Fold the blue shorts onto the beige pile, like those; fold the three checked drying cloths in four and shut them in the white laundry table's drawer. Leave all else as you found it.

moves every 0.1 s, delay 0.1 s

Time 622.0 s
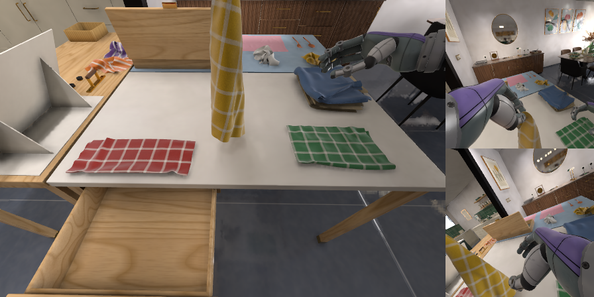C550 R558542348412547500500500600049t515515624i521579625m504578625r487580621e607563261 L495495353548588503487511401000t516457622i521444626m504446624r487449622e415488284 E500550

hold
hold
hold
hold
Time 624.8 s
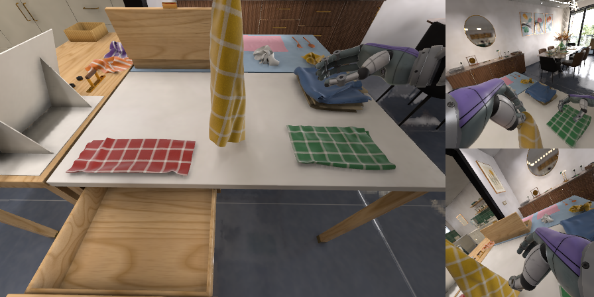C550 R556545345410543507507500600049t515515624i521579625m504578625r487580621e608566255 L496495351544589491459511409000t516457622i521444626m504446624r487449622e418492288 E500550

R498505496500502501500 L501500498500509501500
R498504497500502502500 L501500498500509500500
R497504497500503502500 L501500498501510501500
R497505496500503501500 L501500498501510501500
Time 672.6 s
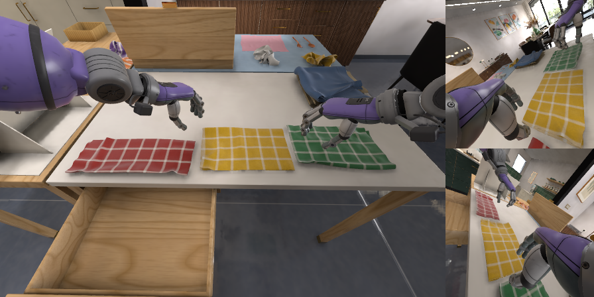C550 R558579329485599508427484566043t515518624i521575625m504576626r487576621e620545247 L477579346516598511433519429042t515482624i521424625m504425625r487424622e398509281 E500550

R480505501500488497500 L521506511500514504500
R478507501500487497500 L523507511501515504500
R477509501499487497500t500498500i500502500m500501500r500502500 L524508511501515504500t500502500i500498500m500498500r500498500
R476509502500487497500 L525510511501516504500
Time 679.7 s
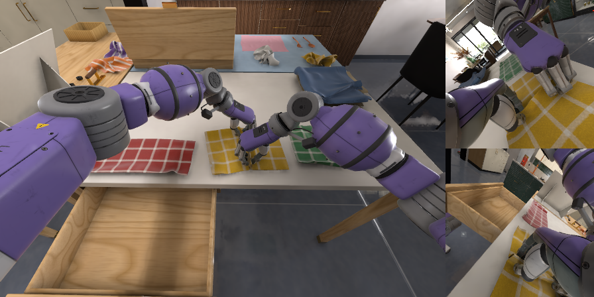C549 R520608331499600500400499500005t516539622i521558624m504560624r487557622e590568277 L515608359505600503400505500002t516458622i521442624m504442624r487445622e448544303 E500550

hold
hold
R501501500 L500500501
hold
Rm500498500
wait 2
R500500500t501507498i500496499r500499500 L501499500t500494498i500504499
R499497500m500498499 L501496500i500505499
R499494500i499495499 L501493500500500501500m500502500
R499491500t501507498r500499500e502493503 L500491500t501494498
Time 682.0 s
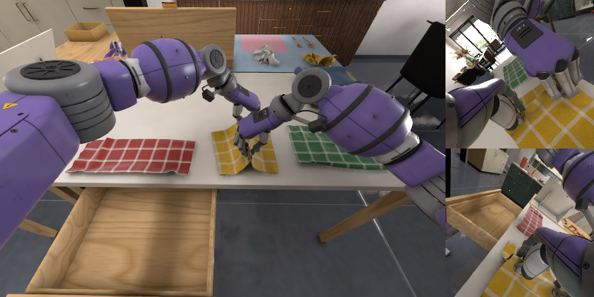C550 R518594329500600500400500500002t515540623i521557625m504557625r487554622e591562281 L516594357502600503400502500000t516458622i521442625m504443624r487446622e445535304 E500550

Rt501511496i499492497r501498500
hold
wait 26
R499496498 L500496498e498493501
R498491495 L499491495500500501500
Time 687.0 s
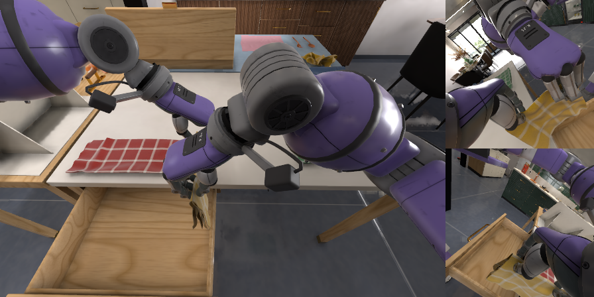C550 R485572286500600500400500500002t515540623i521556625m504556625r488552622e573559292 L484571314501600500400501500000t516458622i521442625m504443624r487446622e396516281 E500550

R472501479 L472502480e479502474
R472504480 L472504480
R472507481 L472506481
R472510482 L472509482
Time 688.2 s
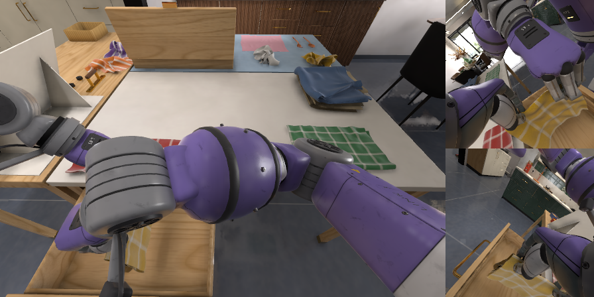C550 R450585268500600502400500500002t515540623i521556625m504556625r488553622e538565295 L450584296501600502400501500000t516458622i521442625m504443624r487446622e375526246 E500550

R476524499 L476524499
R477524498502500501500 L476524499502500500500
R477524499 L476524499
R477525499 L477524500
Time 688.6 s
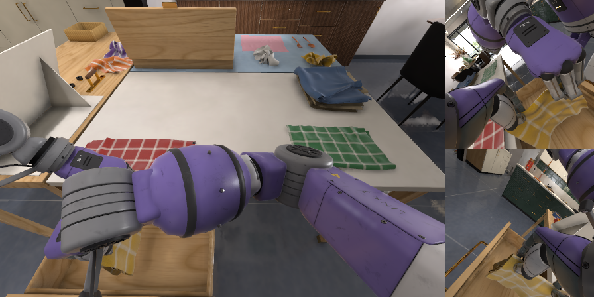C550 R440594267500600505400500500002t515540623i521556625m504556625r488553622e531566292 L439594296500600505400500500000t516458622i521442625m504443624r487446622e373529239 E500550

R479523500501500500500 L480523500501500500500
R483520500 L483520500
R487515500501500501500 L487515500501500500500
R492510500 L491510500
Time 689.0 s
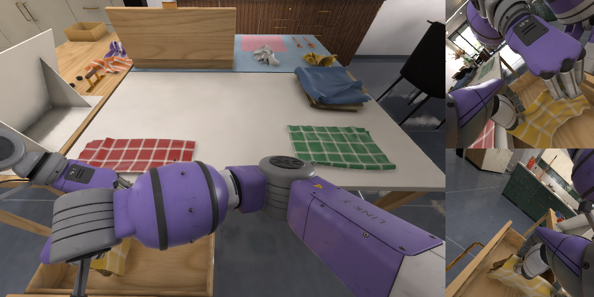C550 R432604267500600506400501499002t515540623i521556625m504556625r488553622e525569289 L431603295500600506400500500000t516458622i521442625m504443624r487446622e373530236 E500550

R495505500 L495506500501500501500
R499502500501500500500
hold
hold
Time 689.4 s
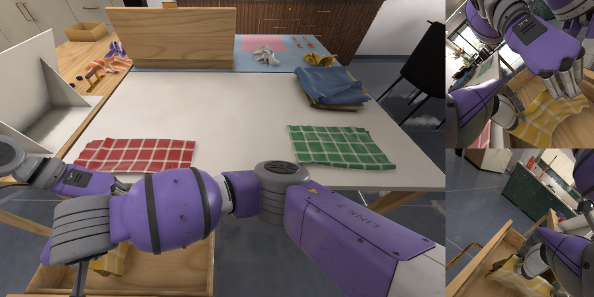C550 R429607267500600507400500499002t515540623i521556625m504556625r488553622e524571287 L428606296500600507400500500000t516458622i521442625m504443624r487446622e373530236 E500550

R500500500
hold
hold
hold
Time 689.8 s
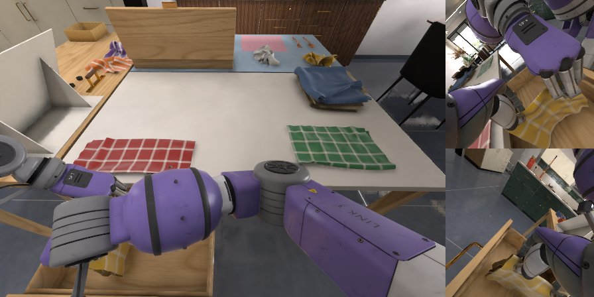C550 R429607267500600507400500499002t515540623i521556625m504556625r488553622e524570287 L428606296500600507400500500000t516458622i521442625m504443624r487446622e373530236 E500550

hold
hold
hold
hold
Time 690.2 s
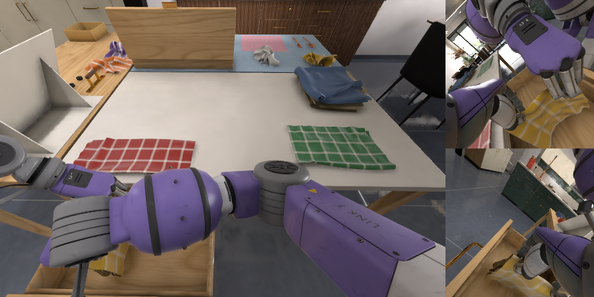C550 R429607267500600507400500499002t515540623i521556625m504556625r488553622e524571287 L428606296500600507400500500000t516458622i521442625m504443624r487446622e373530236 E500550

hold
hold
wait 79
R497501500 L497502500
R494503500 L494503500
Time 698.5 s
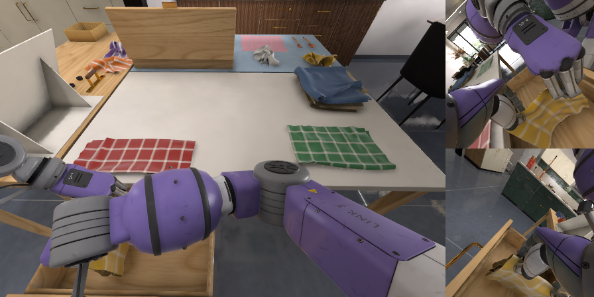C550 R429607267500600507400500499002t515540623i521556625m504556625r488553622e524571287 L428606296500600507400500500000t516458622i521442625m504443624r487446622e373530236 E500550

R490507500 L491507500
R490510500 L490510500
R498512499 L498513500500500499500
R509513500500501499500 L509514500
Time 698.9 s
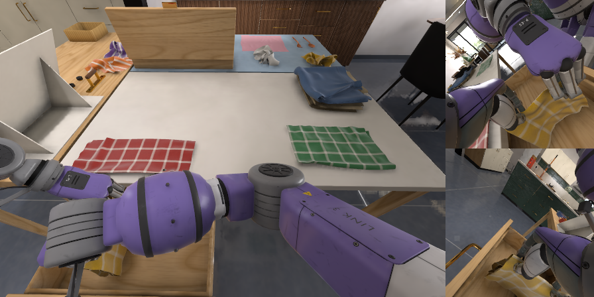C549 R426609267500600507400500499002t515540623i521556625m504556625r488553622e521571286 L425609296500600507400500500000t516458622i521442625m504443624r487446622e373531235 E500550

R516513500500501498500e514511497 L516513500
R519511500500500498500e516515494 L520511500
R520510500500500498500e518513496 L521509500500500499500
R521509500500500498500 L522508500e503500516
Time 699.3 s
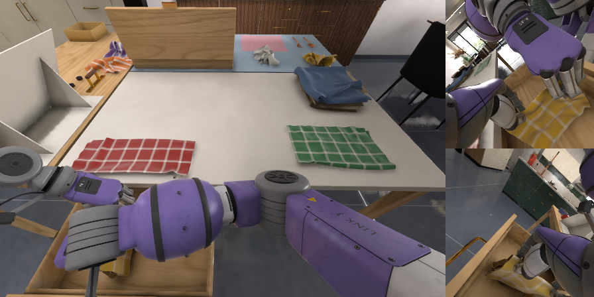C549 R432615267502600507400502500002t515540623i521556625m504556625r488553622e528577284 L432615296501600507400501500000t516458622i521442625m504443624r487446622e374532241 E500550

R521509500500500498500 L521508500500500499500e504500517
R522510500500500497500 L521509500500500499500
R521511500500500497500 L520511499500500498500
R519511500500500497500 L519512500
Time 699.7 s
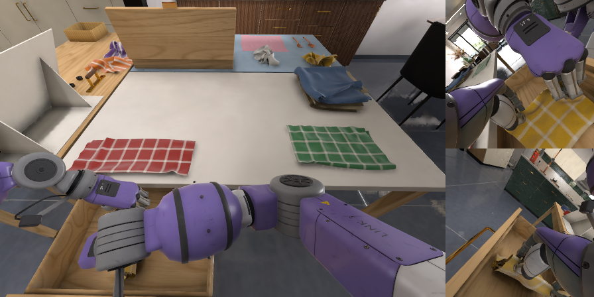C550 R440618267505600507400505500002t515540623i521556625m504556625r488553622e533578284 L439618296502600507400502500000t516458622i521442625m504443624r487446622e375532246 E500550

R518513500500500497500 L519513500501500498500
R518514500500500496500 L519513500
R518514500501500496500 L518513500501500499500
R518513500501499496500 L518514500501500498500
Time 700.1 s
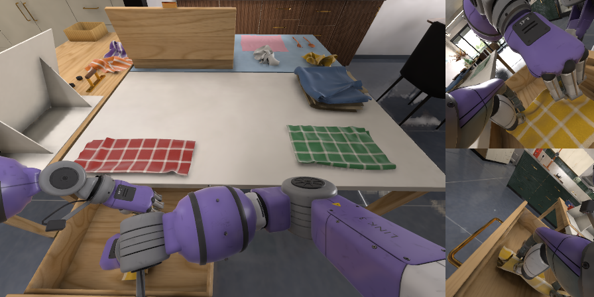C550 R448623267509599507400509500002t515540623i521556625m504556625r488553622e540579284 L447623296504600507400504500000t516458622i521442625m504443624r487446622e377535253 E500550

R519514501501500496500 L518514500501500498500
R518514501501500496500 L519513500501500498500e509505518
R518514500501500496500 L519513500501500498500
R518512500501500496500 L518513501501500498500
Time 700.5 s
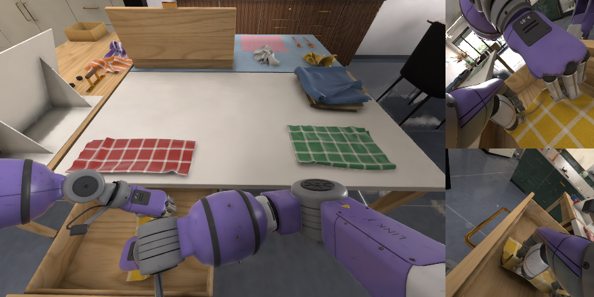C550 R456629268515598509401515500002t515540623i521556625m504556625r488553622e545581284 L455629296507599508400507500000t516458622i521442625m504443624r487446622e381538260 E500550

R519512500501500496500 L518513500501500498500
R519512500501500496500 L519512500502500498500
R519512500500500495500 L520512500501500498500
R519512500500500494500 L520511500501500498500
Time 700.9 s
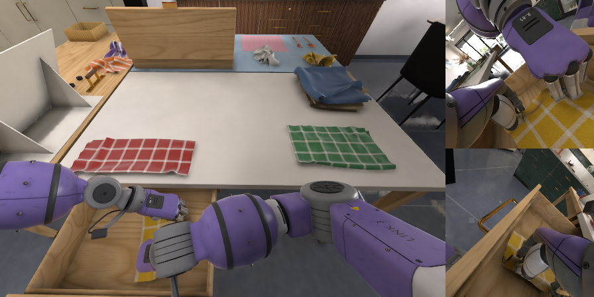C550 R464634268520597510402520500002t515540623i521556625m504556625r488553622e550581283 L463634296509599510400509500000t516458622i521442625m504443624r487446622e385541267 E500550

R518510500500500495500 L518509500500500498500
R515507500500500496500e508497502 L515507500500500498500
R512505500500500496500 L512505500
R508503500 L509503500500500499500e503506502
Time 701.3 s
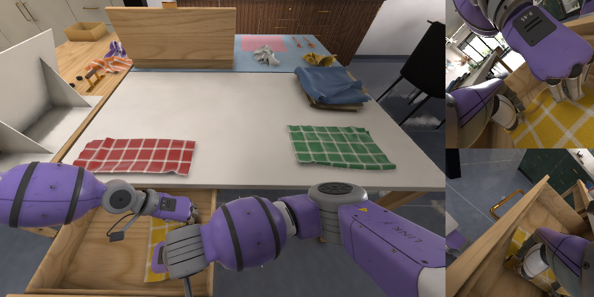C550 R471638268527596510404527500002t515540623i521556625m504556625r488553622e554581283 L471638296512599510401512500000t516458622i521442625m504443624r487446622e390545272 E500550

hold
hold
R500500500
hold
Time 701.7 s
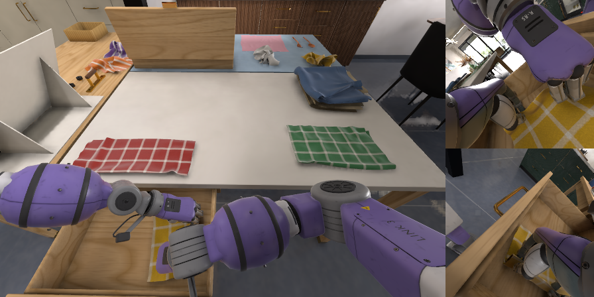C550 R474639268529595510404529500002t515540623i521556625m504556625r488553622e555581283 L473639296513599510401513500000t516458622i521442625m504443624r487446622e391546273 E500550

Rt501510497
R501500500t501508498i500494498 L501500500
Rt501507498i500495498m500498499
R502500500t500504499i500497499m500499500r500501500 L502500500t500496499i499505499m500502500r500499500
Rt500499500i499500500m500501500r500504500 Lt500504501i499500500m500498500r500495500
R502500500t499494500i500504500m500504500r500508499 L502500500t499509502i500497501m500497501r500493500
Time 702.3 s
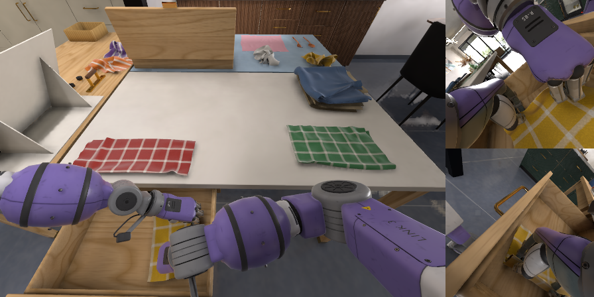C550 R474639268529595510404529500003t515539624i521557625m504557625r488554622e555581283 L473639296513599510401513500001t516458623i521443625m504443625r487445622e391546273 E500550

Rt500495501i500502500m500503500r500506499 Lt499509502m500496501e499503497
R501500501t500492500i500506500m500506500r500507500 L501500500t499509501i501495500m500495500r500494500
R501500500t500497500i500503500m500502500r500503500 Lt500504501i500498500m500498500r500497500
R502500500t500495500i500505500m500505500r500505500 L501500500t500505500i500496500m500496500r500495500
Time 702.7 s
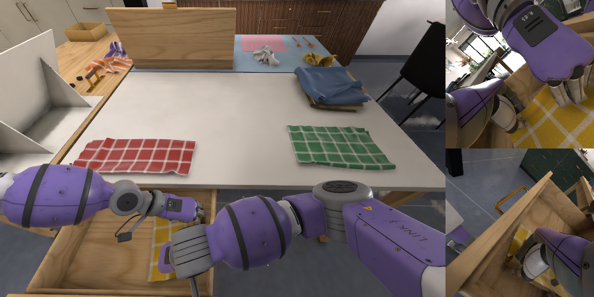C549 R475640268529595510404529500014t515532624i521561625m504561625r488561622e556581283 L474639296513599510401513500014t515468624i521439625m504438625r487438622e391547273 E500550

R502499500 L502499500
R503495500 L503496500e498501498
R504490500 L503492500e496501495
R503484500 L501486499e494498493
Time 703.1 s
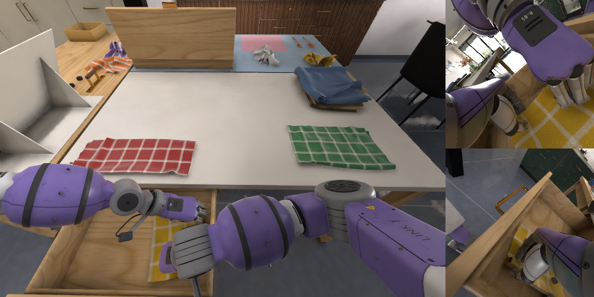C550 R476638268529595510404529500021t515529624i521565625m504565625r488565621e557580283 L475638296513599510401513500021t515471624i521436626m504435626r487434622e391547273 E500550

R501479500 L500479500e493491494
R498474500500500502500 L498473500500500501500e491485494
R495470500500500504500 L496469500500500502500e490482493
R495468501499500505500 L495466501e490481492
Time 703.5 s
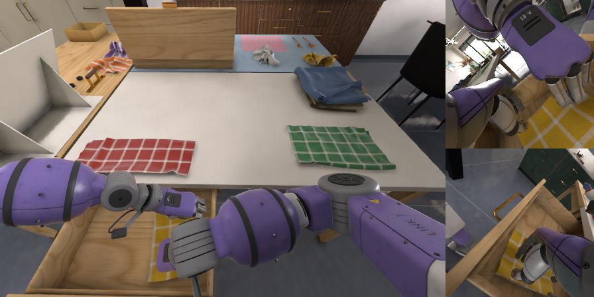C550 R476629268527596511404527500021t515529624i521565625m504565625r488565621e557578285 L474629296512599510401512500021t515472624i521435626m504435626r487434622e388544270 E500550

R495467502498500505500t500498500i500503500m500502500r500502500 L496466501499500502500t500502500i500498500m500498500r500498500
R496467503498500505500 L497467501498500502500i500497500m500497500
R497466504497501506500t500498500i500502500r500502500 L497466502498500503500i500498500m500498500
R498467505497501506500t500497500i500502500m500502500r500503500 L498467502498500502500t501503500i500497500m500497500r500498500
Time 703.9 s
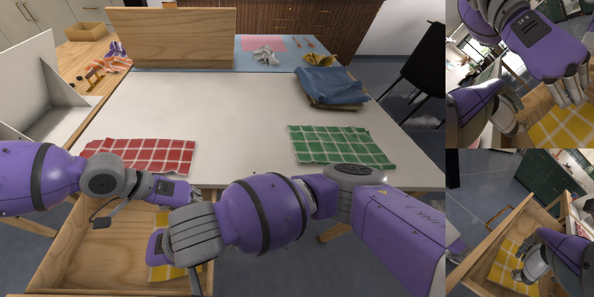C550 R474615269519598508402519500025t515527624i521567625m504567625r488567621e558574288 L472614296509599509400509500025t514473624i521433626m504433626r487433622e384537267 E500550

R500467507497500506500i500502500m500502500 L501466504498500502500
R504468510497500506500t500496500i500503500m500503500r500503500 L504469508497500502500t500503500i500497500m500497500r500497500
R508471513497500505500r500502500e518483506 L508471512497501502500t500502500
R512474516497500504500t500498500 L512473517498500502500
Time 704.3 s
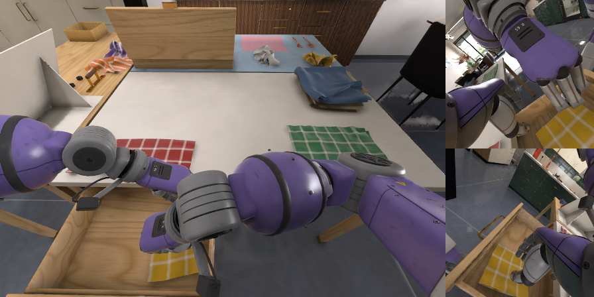C549 R474601272510599504401510500031t515524624i521570625m504569625r488570621e562569291 L473601299506600506400506500030t515476624i521431626m504430626r487430622e383531266 E500550

R514476518498501504500t500498500i500502500m500502500r500502500 L515476519499500502500t500502500i500498500m500498500r500498500
R517478519498501504500t500497500i500503500m500503500r500503500 L517479521499500501500t500503500i500497500m500497500r500497500e516487522
R518481520498500503500 L518481522499500501500
R520485521499500502500 L519485523
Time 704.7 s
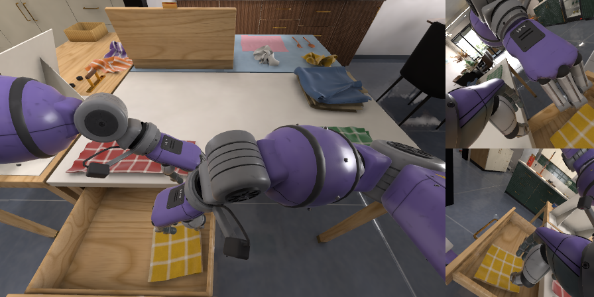C549 R480592279505600501400505500036t515521624i521572625m504572625r488573621e571562292 L479591306504600504400504500035t515478624i521428626m504428626r487427622e389527274 E500550

R522489522500500502500t500498500i500502500m500502500r500502500 L520489524t500502500i500498500m500498500r500498500
R525492522500501502500t500498500i500502500m500502500r500502500 L521491524t500503500i500498500m500498500r500498500
R526493521 L521493523500499500500i500498500
R527494521499501501500 L522494524
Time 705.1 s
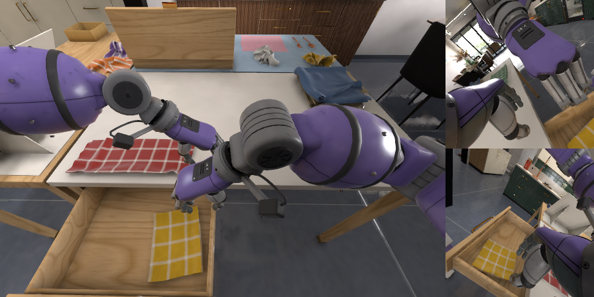C550 R489587288502600500400502501040t515519624i521575625m503574625r488575621e583558289 L487587316503600503400503500040t515481624i521426626m504425626r487425622e397524283 E500550

R527495520500501501500 L521495523500498500500
R527495520500502501500 L521496522e522496516
R527496520t500498500i500502500m501502500r500502500 L521496522t500502500i500498500m500498500r500497500
R526497521500501500500t500497500m501503500 L521497523501499499500
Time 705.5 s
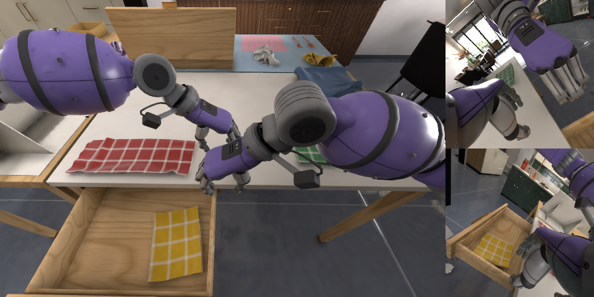C549 R500585296500600500400500502041t515519624i521575625m503575625r488576621e593554283 L496584326503600503400503498042t515482624i521425626m504425626r487425622e406523291 E500550

R525498522i500502500r500502500 L521498524m500498500
R524500524500501500500m500501500 L521500525
R523501525 L520500526
R522503525 L519502526
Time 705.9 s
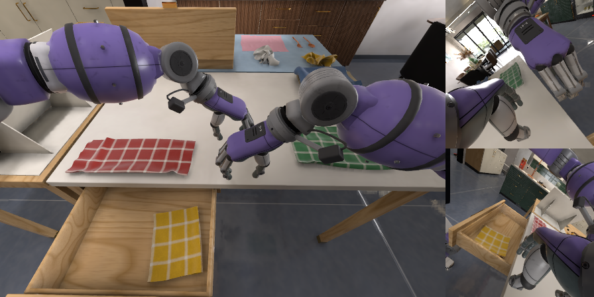C550 R511584306500600500400500503046t514516624i521577625m504578626r488578621e600551278 L505584336504600503400504497046t515483624i521423626m504423626r487422622e417525297 E500550

R521504526t501498500i500502500m500502500r500503500 L518504526t500502500i500498500m500498500r500498500e529504511
R519504524 L516505524
R515504521r500502500 L513504521i500498500
R511504516t500499500 L510504516
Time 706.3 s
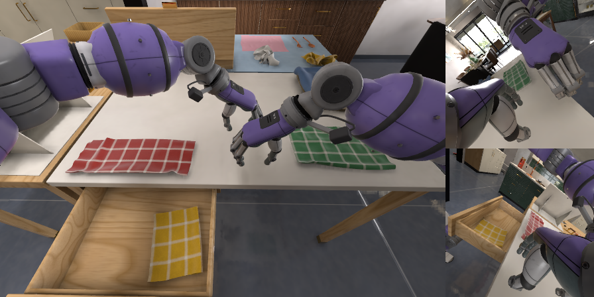C550 R520586317500600500400500503050t515515624i521579625m504579626r488580621e602551276 L513586347504600503400504497049t515485624i521421626m504421626r487420622e430528302 E500550

R507503512 L506503511
L503501506
R501500502
R500500500
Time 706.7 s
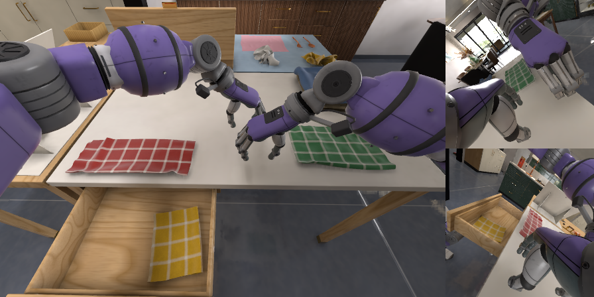C550 R522587320500600500400500503050t515514624i521579625m504580626r488580621e602551276 L515586350504600503400504497049t515485624i521421626m504421626r487420622e434529302 E500550

hold
hold
B501498500
B501494500
B501490500
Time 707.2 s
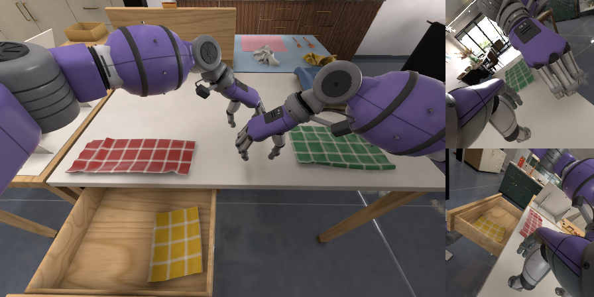C549 R522587320500600500400500504050t515514624i521579625m504580626r488580621e602551277 L515586350504600504400504497049t515485624i521421626m504421626r487420622e434529302 E500550

B502486500
B503482500
B503477500
B503474500
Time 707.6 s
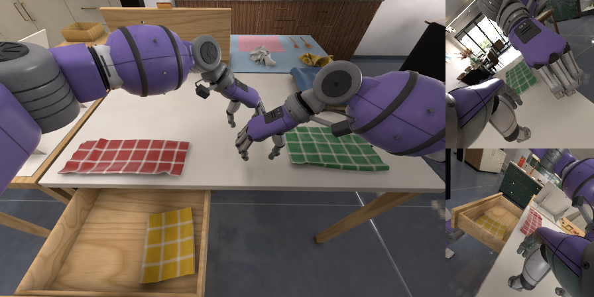C550 R522587320500600500400500504050t515514624i521579625m504580626r488580621e602551276 L515586350504600504400504497049t515485624i521421626m504421626r487420622e434529302 E500550

B504471500
B505468500
B505466500
B505464500
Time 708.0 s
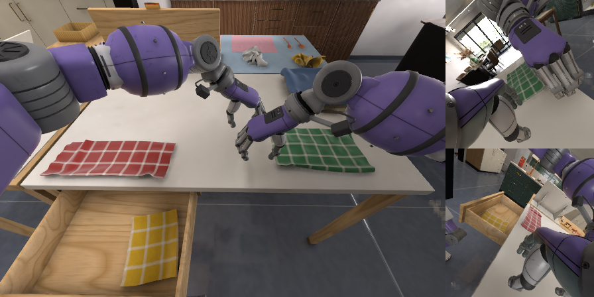C549 R522587320500600500400500504050t515514624i521579625m504580626r488580621e600551276 L515586350504600504400504497049t515485624i521421626m504421626r487420622e432529302 E500550

B505462500
B505461500
B506460500
B506460500
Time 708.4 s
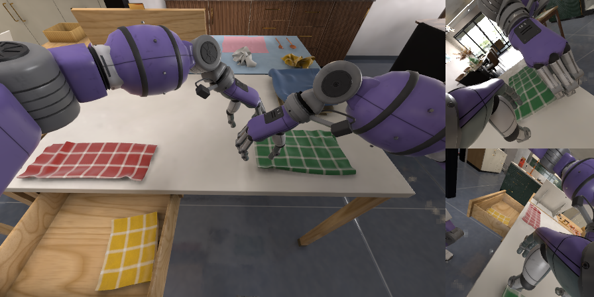C550 R522587320500600500400500504050t515514624i521579625m504580626r488580621e600551276 L514586350504600504400504497049t515485624i521421626m504421626r487420622e432529302 E500550

B506460500
B505460500
B505461500
B505463500
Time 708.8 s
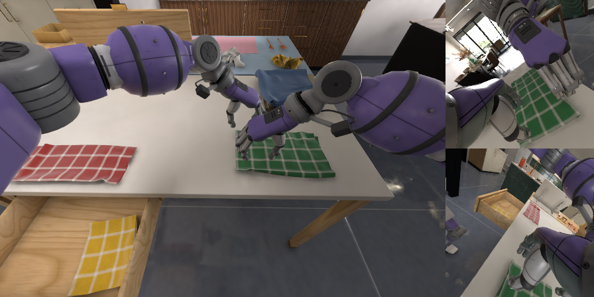C550 R522587320500600500400500504050t515514624i521579625m504580626r488580621e602551277 L514586350504600504400504497049t515485624i521421626m504421626r487420622e434529302 E500550

B505465500
B505468500
B504470500
B504474500
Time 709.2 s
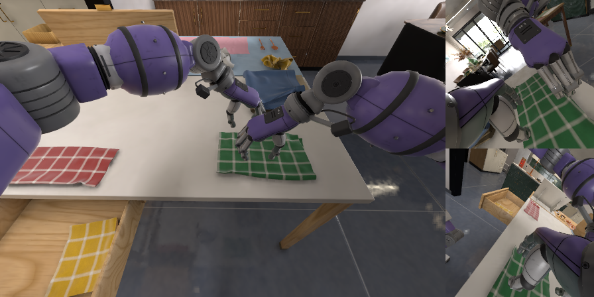C550 R522587320500600500400500504050t515514624i521579625m504580626r488580621e600551276 L514586350504600504400504497049t515485624i521421626m504421626r487420622e432529302 E500550

B503477500
B503480500
B502484500
B502488500
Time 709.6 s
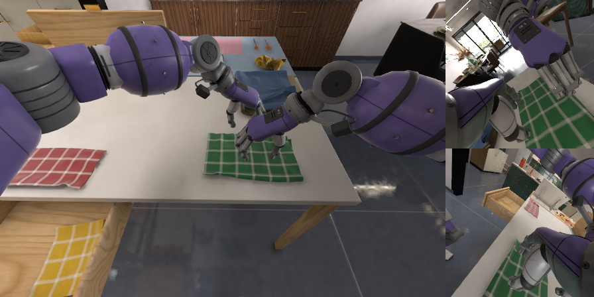C550 R522587320500600500400500504050t515514624i521579625m504580626r488580621e601551276 L514586350504600504400504497049t515485624i521421626m504421626r487420622e433529302 E500550

B501493500
hold
hold
hold
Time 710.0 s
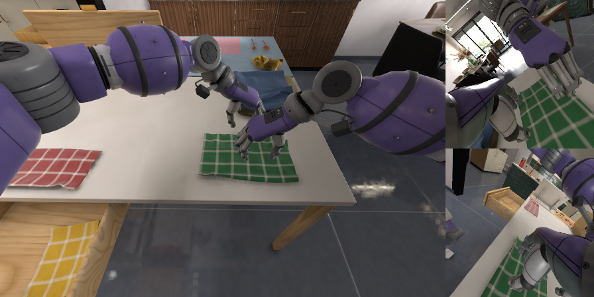C550 R522587320500600500400500504050t515514624i521579625m504580626r488580621e602551276 L514586350504600503400504497049t515485624i521421626m504421626r487420622e434529302 E500550

hold
hold
hold
hold
R498502502 L501502501
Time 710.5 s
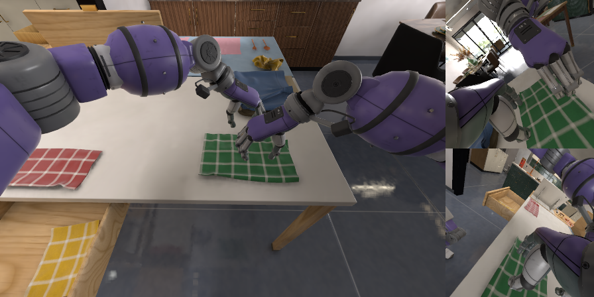C550 R522587320500600500400500504050t515514624i521579625m504580626r488580621e602551277 L514586350504600504400504497049t515485624i521421626m504421626r487420622e434529302 E500550

R497505505500499500500 L503505502
R495509508 L506509503499501500500
R494511510500498500500 L507512504
R493515511 L508516504499502500500
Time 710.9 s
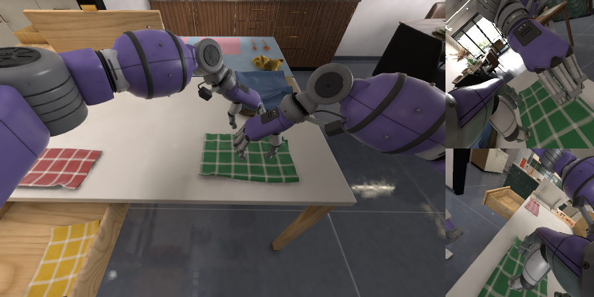C549 R520589322500600500400500502050t515514624i521579625m504580626r488580621e600552278 L516589351504600503400504498049t515485624i521421626m504421626r487420622e436531303 E500550

R493518512500499500500 L508519504
R494521510500499500500 L507521504500501500500
R495522507 L504523503500501500500
R497522503500499500500 L502522502
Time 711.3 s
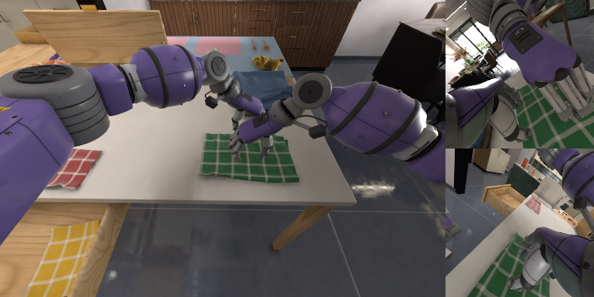C550 R517597327500600500400500500050t515514624i521579625m504580626r488580621e596555280 L519597353504600502400504499049t515485624i521421626m504421626r487420622e442536303 E500550

R499518501 L501518500
R500514500 L500514500
R500510500 L500510500
R500507500 L500507500
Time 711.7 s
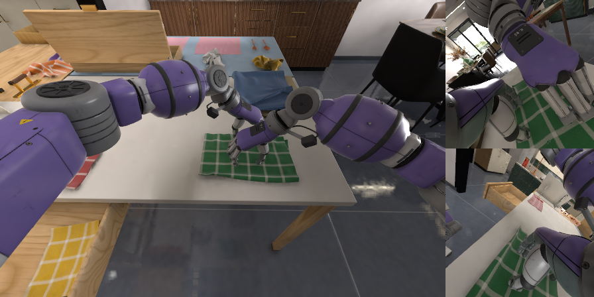C550 R517604327500600500400500500050t515514624i521579625m504580626r488580621e594559280 L519604353504600502400504500049t515485624i521421626m504421626r487420622e444542303 E500550

R500506500 L500505500e501499500
R500505500 L500505500
R500505500 L500504500
R500504500 L500505500
